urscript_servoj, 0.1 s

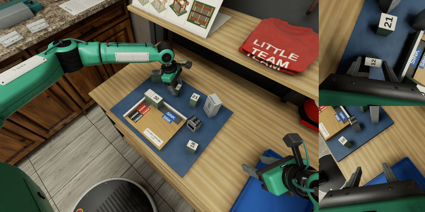R joints 41 48 -29 104 -103 91 -29, 602 -286 175, 19 41 -89, 91 -42 0, 58. L joints 76 27 -88 65 93 -66 -42, 744 142 60, 8 -31 -95, -97 -24 -1, 58. Torso joints 585. Base. Camera 344 -158 691, 35 39 -85, 69 -72 -5
servoj([0.7183, 0.8414, -0.5047, 1.8214, -1.8018, 1.5893, -0.5019]) # right
rq_move(121) # right
servoj([1.3274, 0.4776, -1.5370, 1.1340, 1.6165, -1.1532, -0.7292]) # left
rq_move(120) # left
set_torso([0.585])
set_base([0.000, 0.000, 0.0000])

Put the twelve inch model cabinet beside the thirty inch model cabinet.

servoj([1.3276, 0.4760, -1.5369, 1.1326, 1.6167, -1.1544, -0.7289]) # left
rq_move(192) # left
set_base([0.000, 0.000, -0.0002])
